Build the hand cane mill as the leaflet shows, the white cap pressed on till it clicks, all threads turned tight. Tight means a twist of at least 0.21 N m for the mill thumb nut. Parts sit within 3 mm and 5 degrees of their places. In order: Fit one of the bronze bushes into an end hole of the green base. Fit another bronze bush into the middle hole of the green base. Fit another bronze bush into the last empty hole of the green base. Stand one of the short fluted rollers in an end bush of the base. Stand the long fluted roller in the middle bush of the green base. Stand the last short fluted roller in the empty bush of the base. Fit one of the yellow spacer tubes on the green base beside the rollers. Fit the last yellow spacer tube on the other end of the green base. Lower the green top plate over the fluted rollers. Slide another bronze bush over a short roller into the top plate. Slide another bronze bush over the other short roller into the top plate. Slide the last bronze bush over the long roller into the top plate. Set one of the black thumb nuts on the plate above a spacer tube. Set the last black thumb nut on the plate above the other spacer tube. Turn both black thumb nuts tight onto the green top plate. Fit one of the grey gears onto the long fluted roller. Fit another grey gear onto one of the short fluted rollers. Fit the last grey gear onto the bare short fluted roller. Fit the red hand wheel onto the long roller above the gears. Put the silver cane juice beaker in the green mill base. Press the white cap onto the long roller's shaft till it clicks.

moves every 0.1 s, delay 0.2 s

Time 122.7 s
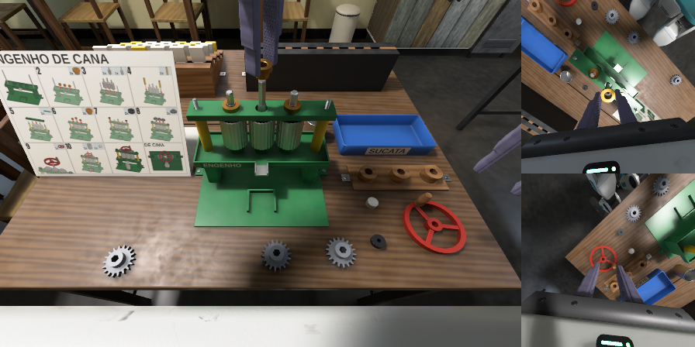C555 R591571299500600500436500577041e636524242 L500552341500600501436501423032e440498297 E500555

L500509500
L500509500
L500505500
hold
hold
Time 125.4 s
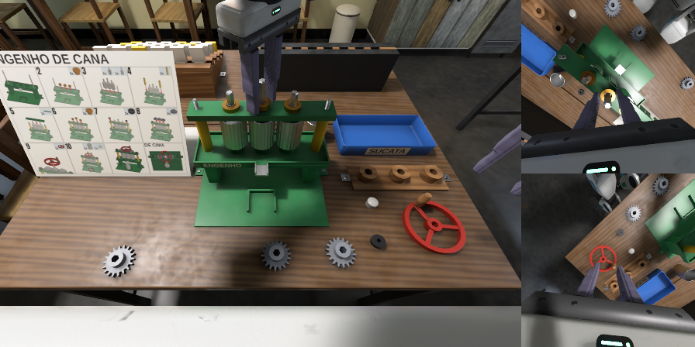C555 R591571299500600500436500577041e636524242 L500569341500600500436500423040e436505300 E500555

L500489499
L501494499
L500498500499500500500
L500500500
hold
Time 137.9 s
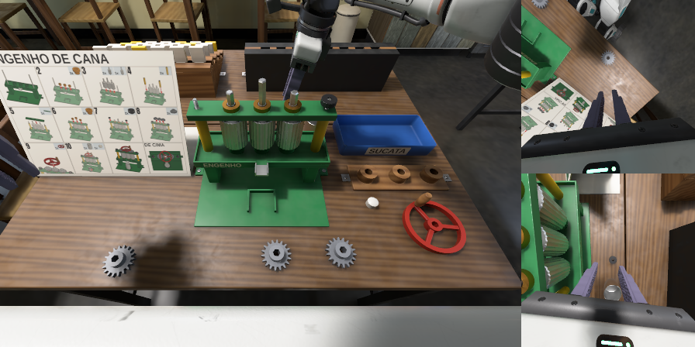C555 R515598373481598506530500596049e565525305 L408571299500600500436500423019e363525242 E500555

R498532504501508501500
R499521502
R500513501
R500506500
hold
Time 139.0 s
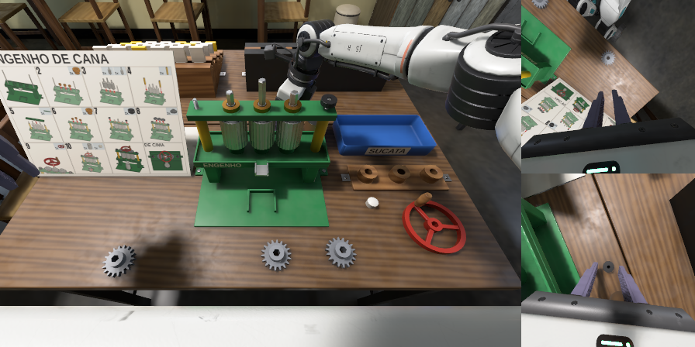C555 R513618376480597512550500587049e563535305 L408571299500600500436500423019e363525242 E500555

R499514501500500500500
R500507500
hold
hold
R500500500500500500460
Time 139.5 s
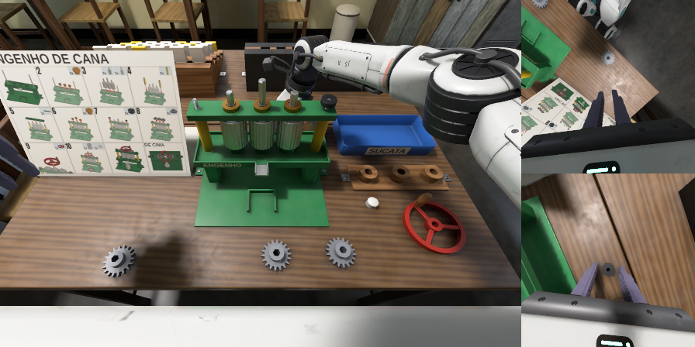C555 R513625377481597511550500587049e560539305 L408571299500600500436500423019e363525242 E500555

R500500500500500500460
R500500500500500500460
hold
hold
R500500500500500500465
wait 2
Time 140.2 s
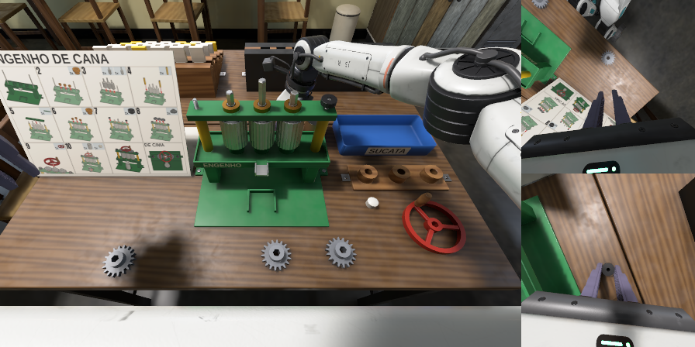C555 R513625377481598511550500587028e560539305 L408571299500600500436500423019e363525242 E500555

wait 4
R499492500
R498482499
R495468496e508475501
R491455493e508467499
R487448489e506464498 Le500498498
R482447485
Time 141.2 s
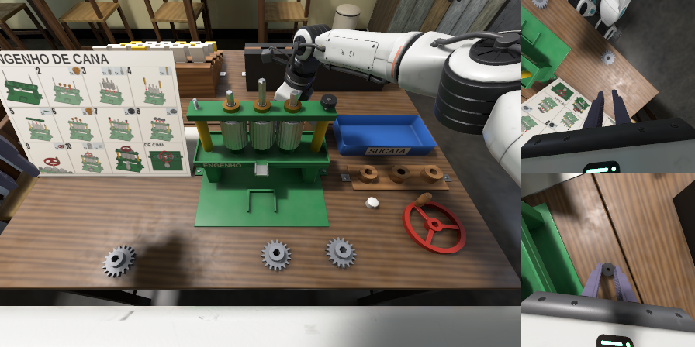C555 R511615376481597512550500587028e563529305 L408571299500600500436500423019e363526242 E500555

R479448483
R477450481
R474452480
R472454478
R470457476
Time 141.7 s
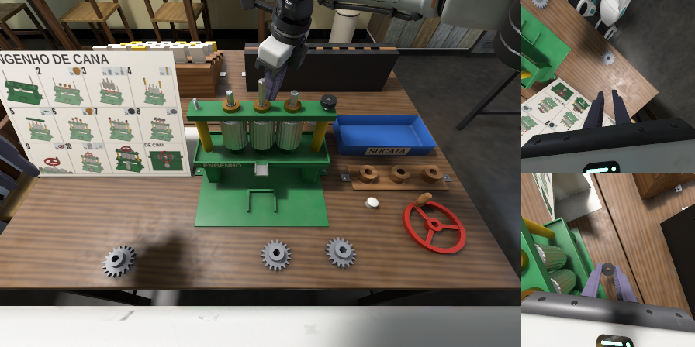C555 R500585367481597511550500586028e562511302 L408571299500600500436500423019e363524242 E500555

R468459474
R465462473
R463466471
R464476471
R467487474e480487490
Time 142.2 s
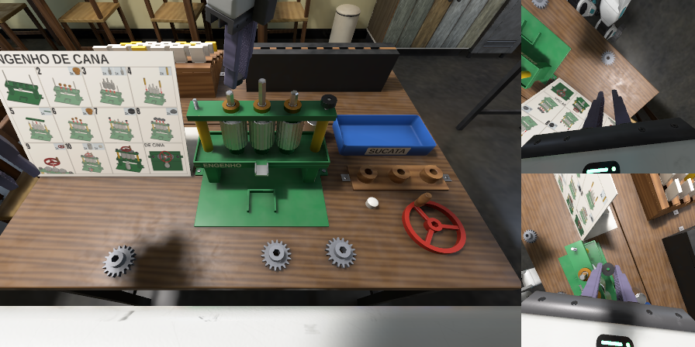C555 R482562352481598511550500587028e553499297 L408571299500600500436500423019e363524242 E500555

R475501480e486494494
R483512486
R491514493
R498511498
R500506500
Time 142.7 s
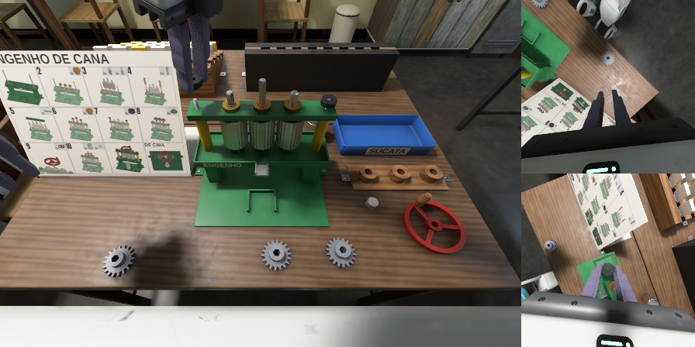C555 R468561341481598511550500587028e546496295 L408571298500600500436500423019e363524242 E500555

hold
R500500500
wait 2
R500503500
R500507500
R500509500
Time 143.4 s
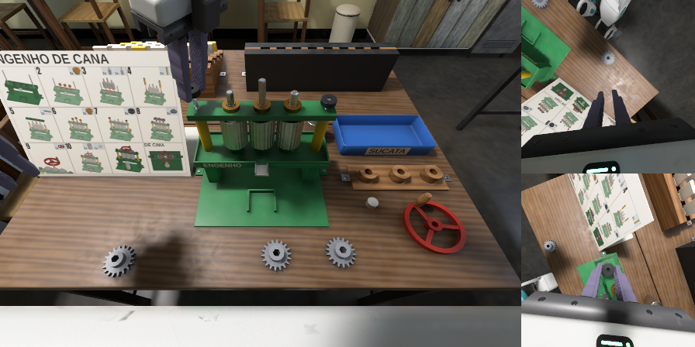C555 R468563341481597511550500587028e546497295 L408571299500600500436500423019e363524242 E500555

R500509500
R500510500
R500509500
R500505500
hold
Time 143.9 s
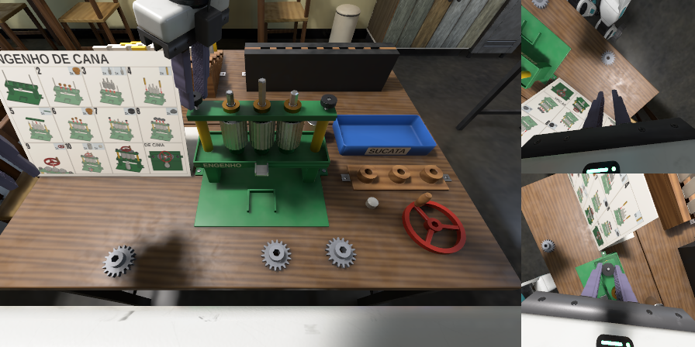C555 R468568341481597511550500587028e546499297 L408571298500600500436500423019e363524242 E500555

hold
R500501499501499500510
hold
R500501499500500500500
hold
R500501500
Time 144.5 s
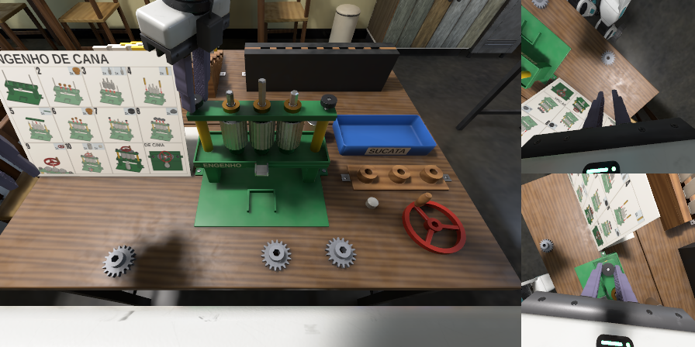C555 R468569341480597512550500587028e547499297 L408571298500600500436500423019e363524242 E500555

hold
hold
hold
R500491500
R501483500500498500511
R504479499500487499500
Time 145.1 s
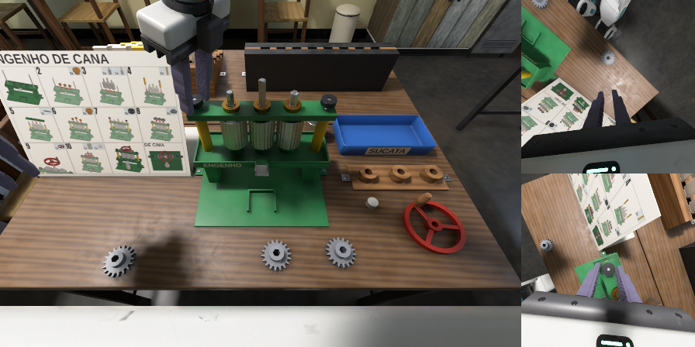C555 R468567340481597511550500587038e547499296 L408571298500600500436500423019e363524242 E500555

R509478499499475498500 L501500500500499500529
R518479499499465497500 L503498503500493500500
R526481498499458496500 L509495507500486500500
R532484498500455496500 L524488516500481500500
R537487498501455496500 L538481526500477500500
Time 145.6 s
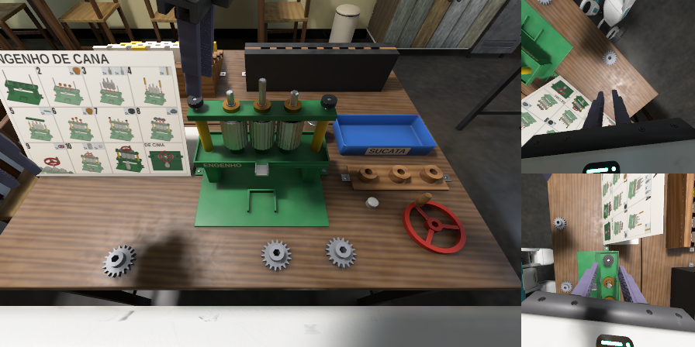C555 R476556340482598500500500600049e549499297 L410570300500600500445500417032e364523244 E500555

R541490499501455496500 L546478532500477500500
R543492500501455497500e519498500 L549478534500480500500e531467546
R544494500502455497500 L549480535501482500500
R545497500503455497500 L550482535501482500500
R545500501503455498500 L551486535501482499500
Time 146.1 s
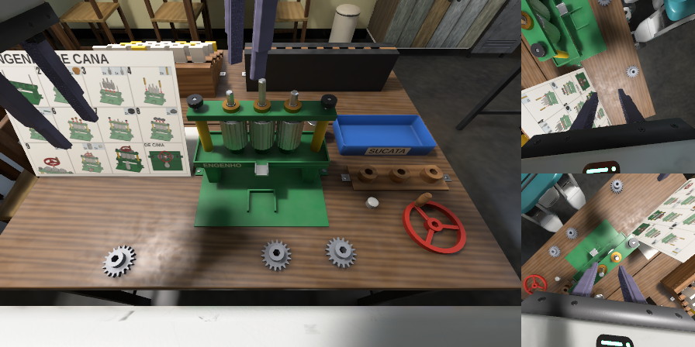C555 R498550339492599492424499565049e560499298 L434559317499600499482499402048e379506269 E500555

R544503501503455498500 L550489536501482499500
R542506501504455499500 L548495535501482500500e548486530
R539509501504455500500 L545503532501482500500e546491525
R534512501503458500500 L535512525501485499500e534499519
R527514502503462500500 L522519517501488499500
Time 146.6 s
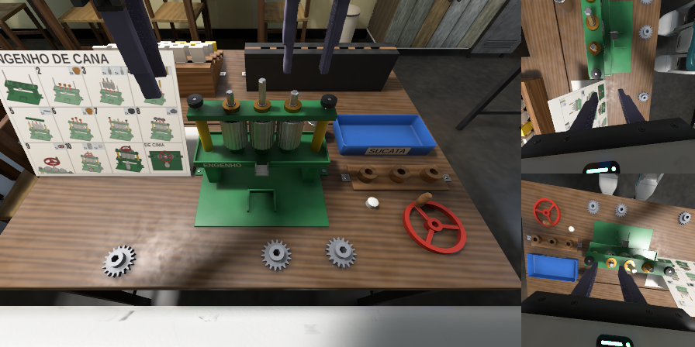C555 R522552340500600496401499483049e579502297 L462554336499600499517499401048e406498288 E500555

R519516501502470500500 L509518509
R512516500501479500500 L502513503
R506515500500489500500e508504498 L500506501
R502511500e504502499 L499502500
R500505500500500500500
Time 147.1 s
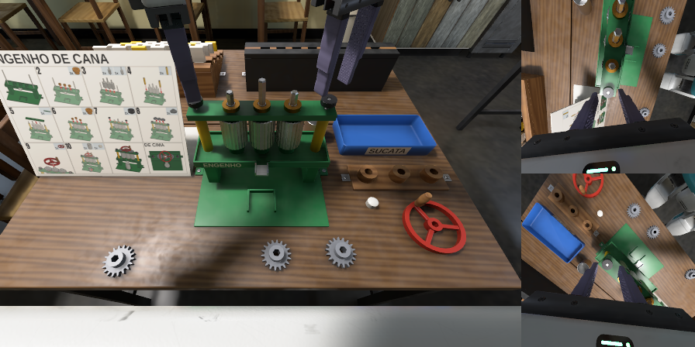C555 R532561340500600500421500438049e590508295 L468562341500600500528500404048e411500292 E500555

hold
hold
R500508501 L500508500500499500500
R500515501 L500515500
R500516501500501500500 L500515500
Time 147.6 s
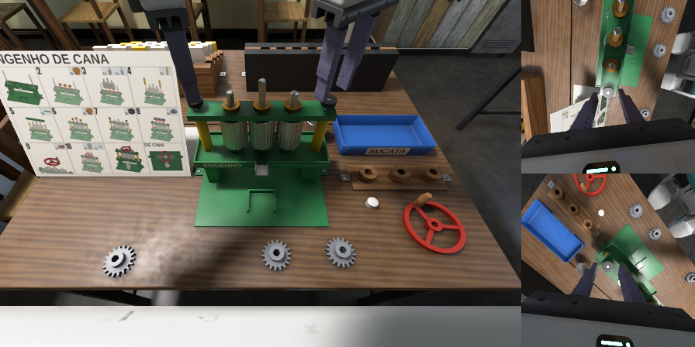C554 R532564341500600500421500438049e590509295 L468564341500600500528500404048e411501293 E500555

R500511500 L500511500
R500506500 L500506499
L500502500
hold
R500500500500500500460 L500500500500500500460
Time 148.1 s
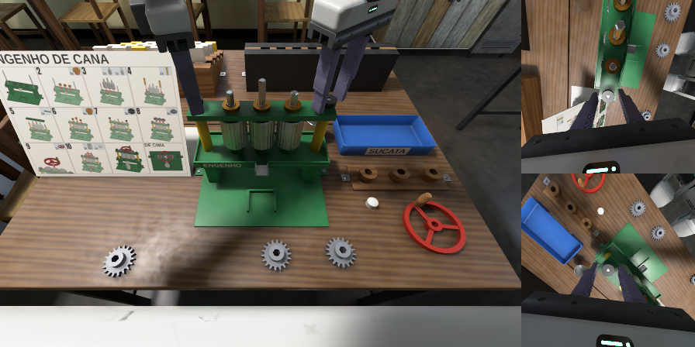C555 R532569341500600500421500439049e591512296 L468569341500600500528500404048e410503293 E500555

R500500500500500500460 L500500500500500500460
R500500500500500500460 L500500500500500500460
hold
R500500500500500500468 L500500500500500500460
L500500500500500500472
hold
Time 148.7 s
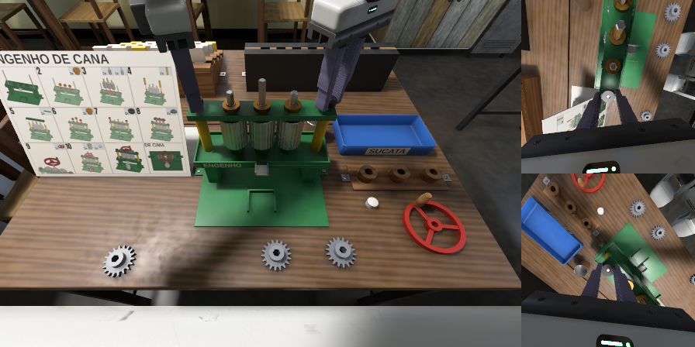C555 R532569341500600500421500439027e591512296 L468569341500600500528500404027e410503293 E500555

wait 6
R500500500500524500500 L500500500500524500500
R500500500500548500500 L500500500501549500500e499505502
R500500500500555500500 L500500500501556500500
R500500500500556500500e499491497 L500500500501556500500
R500500500500557500500 L500500500501556500500
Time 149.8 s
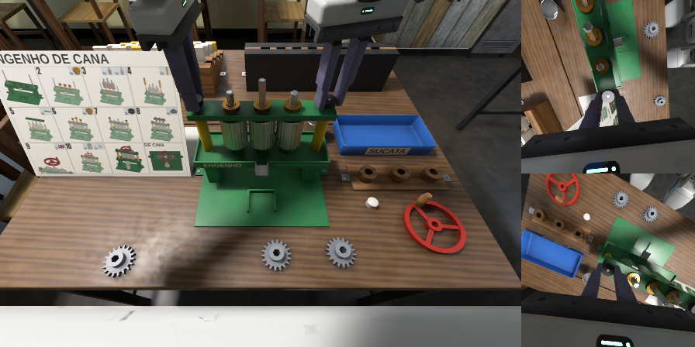C555 R532569341500600500400500492027e591510295 L468569340500600500471500404027e409505294 E500555

R500500500500557500500 L500500500501556500500e499506502
R500500500500556500500 L500500500501557500500
R500500500500556500500 L500500500500557500500
R500500500500556500500e498491497 L500500500500556500500e499505502
R500500500500556500500 L500500500500556500500
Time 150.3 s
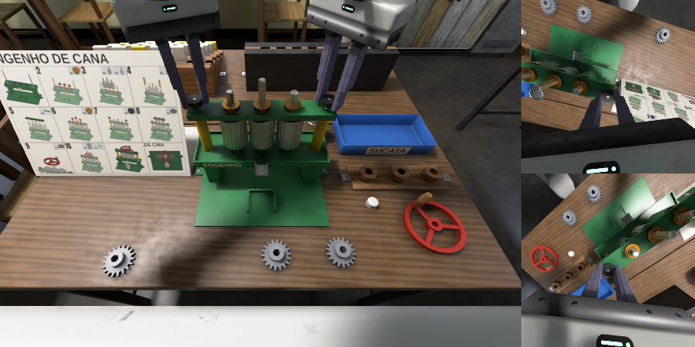C555 R532569341500600500447500584027e591506294 L468568341500600500402500482027e409510295 E500555

R500500500500557500500 L500500500500557500500
R500500500500557500500 L500500500500557500500e499504501
R500500500500556500500 L500500500500556500500
R500500500500556500500 L500500500500556500500
R500500500500557500500e495489496 L500500500500557500500e500505501
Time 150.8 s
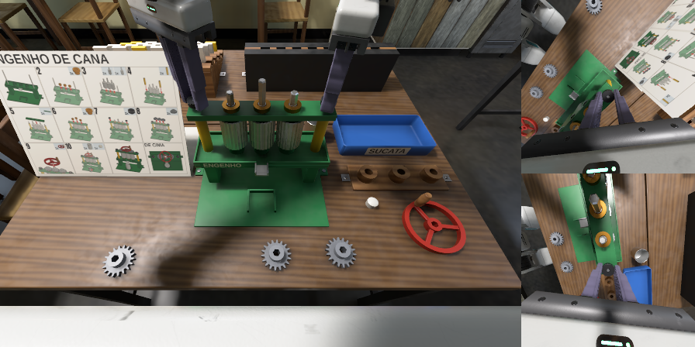C555 R532569341500600500550500587027e590502292 L468569341500600500438500578027e408513296 E500555

R500500500500557500500 L500500500500557500500
R500500501500556500500 L500500500500556500500
R500500501500556500500 L500500500500556500500e500503501
R500500501500557500500 L500500500500557500500
R500500501500557500500e494488495 L500500500500557500500
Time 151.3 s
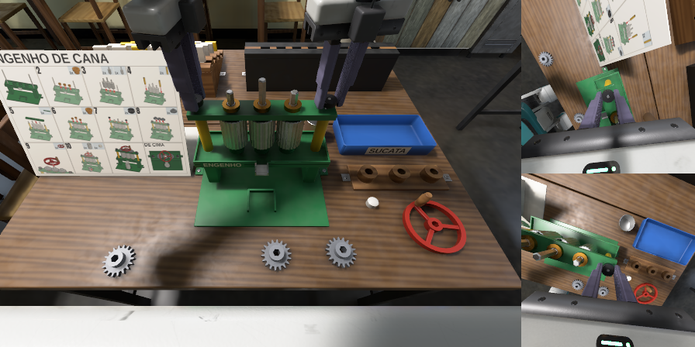C554 R532569341500600500600500496027e588496290 L468569341500600500540500592027e409516297 E500555

R500500501500556500500 L500500500500556500500
R500500501500556500500 L500500500500556500500e501501501
R500500501500557500500 L500500500500557500500
R500500500500557500500 L500500500500557500500
R501500500500556500500e497495497 L500500500500556500500
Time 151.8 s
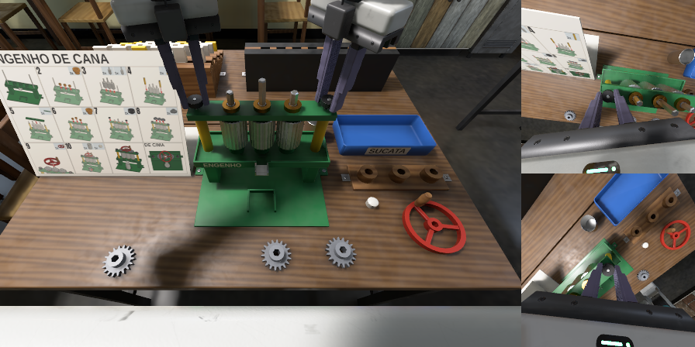C554 R532569341500600500543500410027e584490288 L468569341500600500600500506027e409518297 E500555

R501500500500552500500 L500500500500552500500e500501500
R501500500500532500500 L500500500500532500500
R501500500500511500500 L500500500500511500500
hold
hold
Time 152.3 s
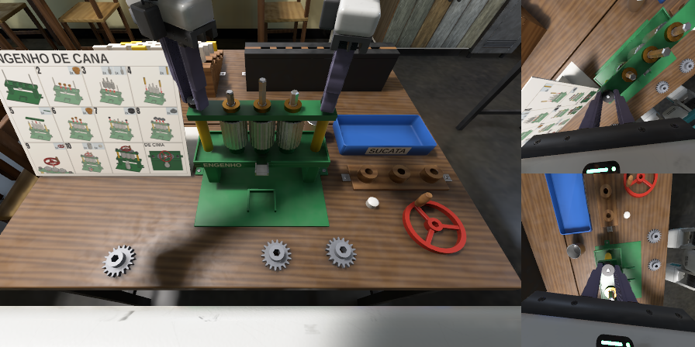C555 R532569341500600500472500404027e582487287 L468569341500600500579500439027e409519298 E500555

R501500500500499500511 L500500500500500500511
hold
hold
hold
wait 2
R499500500500496500500 L499500500500496500500
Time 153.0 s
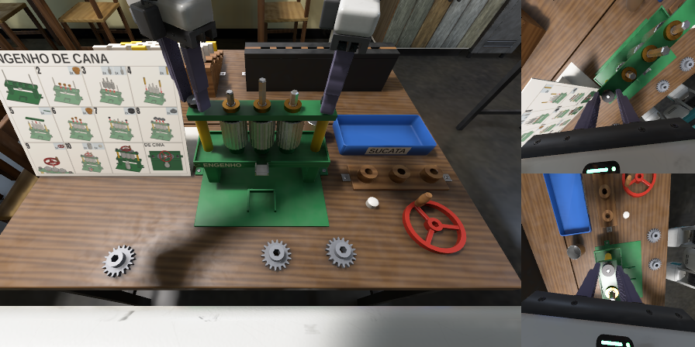C555 R532569341500600500472500404038e582487286 L468569341500600500579500439038e409519298 E500555

R499500500500475500500 L500500500500475500500
R500500500500453500500 L500500500500453500500
R500500500500444500500 L500500500500444500500e501495500
R500500500500443500500 L500500500500442500500
R500500500500442500500 L500500500500442500500
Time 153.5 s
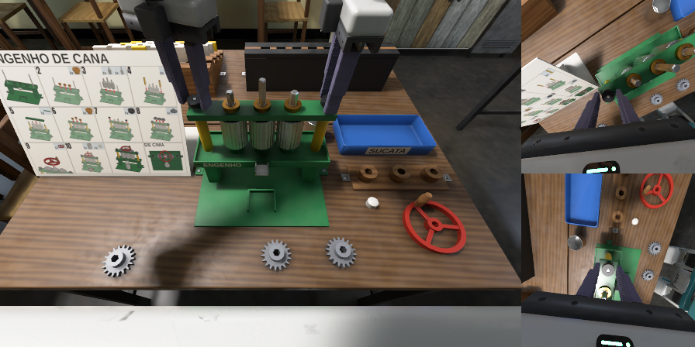C555 R532569341500600500520500402038e585491288 L468569341500600500599500483038e409518297 E500555

R500500500500442500500 L500500500500443500500e500495499
R500500500500442500500 L500500500500442500500
R500500500500442500500 L500499500500442500500
R500500500500443500500e504508502 L500500500500442500500e500494499
R500500500500443501500 L501500500500442500500
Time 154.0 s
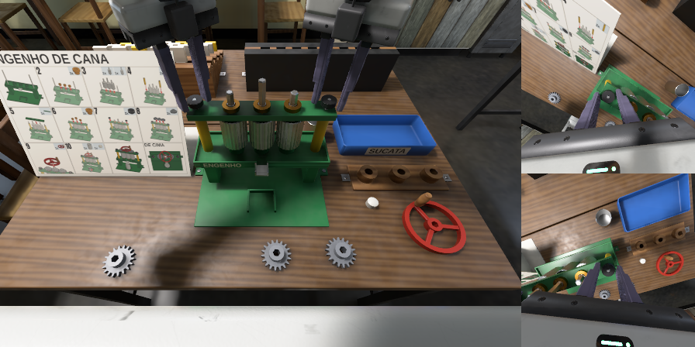C555 R532569341500600500597500475038e588498291 L468569341500600500559500581038e408516297 E500555

R500500500500442500500 L500500500500442500500
R500500500500442500500 L500500500500443500500e500493498
R500500500500442500500 L500500500500443499500
R500500500500442500500 L500499500500442499500
R500500500500442500500e502506502 L500500500499442500500e501494499
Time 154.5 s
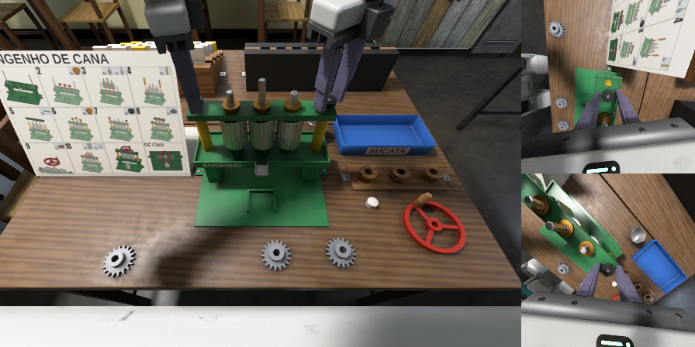C555 R532569341500600500565500576038e590503293 L468569341500600500454500589038e408513296 E500555

R500500500500442500500 L500500500499442500500
R500500500500442500500 L500500500500442500500
R500500500500443500500 L500500500500442500500e500493497
R500500500500443500500 L500500500500442500500
R500500500499442500500e500504501 L500499500500442500500
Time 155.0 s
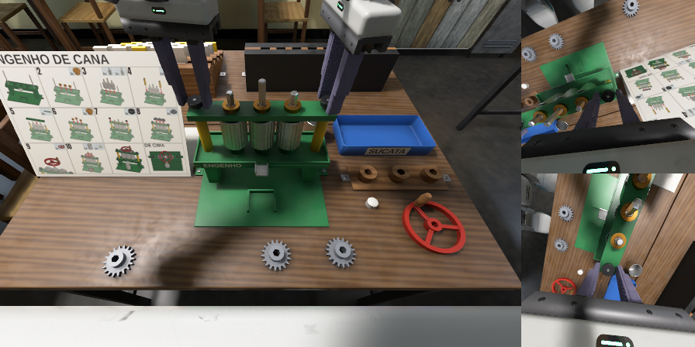C555 R532569341500600500460500592038e591508294 L468569341500600500400500497038e409510295 E500555

R500500500500442500500 L500499500500443500500
R500500500500442500500 L500500500500443499500e501491497
R500500500500442499500 L500500500500442499500
R500500500500447500462 L500500500500446500462
R500500500500467500500 L500500500500467500500
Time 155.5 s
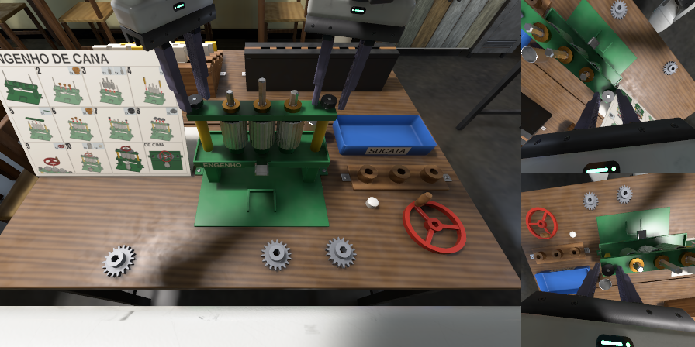C555 R532569341500600500400500505038e591511295 L468568341500600500459500409038e409505294 E500555

L500500500500489500500
hold
R499500500500500500500
hold
R500500500500504500500 L500500500500504500500
